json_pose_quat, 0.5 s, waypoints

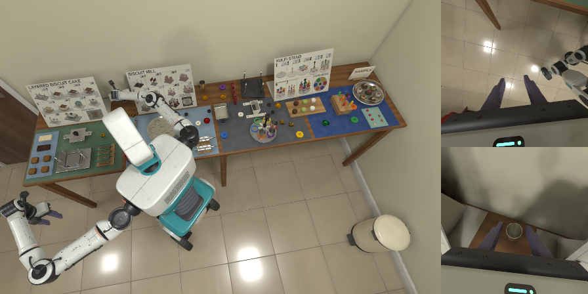R 777 -350 879, 55 -38 -74, -57 -82 0, 64. L 420 460 963, 0 0 -100, -42 -91 0, 52. Base. Camera -415 136 2175, 27 -36 -89, -83 -56 -2
{"right": {"position": [0.777, -0.350, 0.879], "rotation": [0.106, 0.891, -0.277, 0.343], "gripper": 0.064}, "left": {"position": [0.420, 0.460, 0.963], "rotation": [0.001, -0.976, 0.217, -0.001], "gripper": 0.052}, "base": [0.000, 0.000, 0.000]}

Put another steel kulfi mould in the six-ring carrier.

{"right": {"position": [0.777, -0.349, 0.879], "gripper": 0.024}}
